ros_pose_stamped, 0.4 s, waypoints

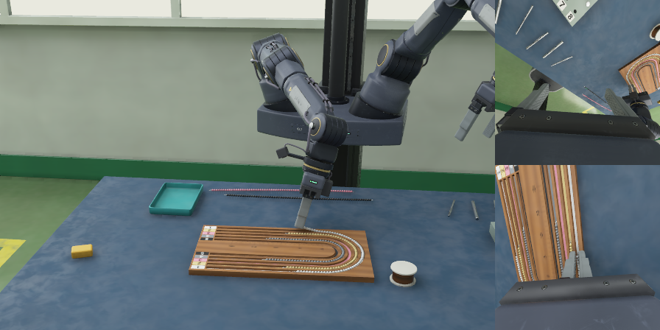R 696 42 853, 30 -20 -93, -95 -18 -27, 6. L 511 409 1045, -7 -36 -93, 82 -56 16, 110. Camera 1914 296 1494, -89 -28 -37, -30 96 -1
right_pose: {position: {x: 0.6957, y: 0.0420, z: 0.8527}, orientation: {x: -0.746, y: 0.639, z: -0.184, w: 0.023}}
right_gripper: {position: 0.0062}
left_pose: {position: {x: 0.5111, y: 0.4087, z: 1.0454}, orientation: {x: 0.875, y: 0.447, z: -0.114, w: 0.149}}
left_gripper: {position: 0.1100}

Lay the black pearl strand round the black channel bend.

right_pose: {position: {x: 0.6947, y: 0.0395, z: 0.8580}, orientation: {x: -0.747, y: 0.639, z: -0.184, w: 0.022}}
right_gripper: {position: 0.0189}
left_pose: {position: {x: 0.5113, y: 0.4087, z: 1.0453}, orientation: {x: 0.875, y: 0.447, z: -0.114, w: 0.148}}
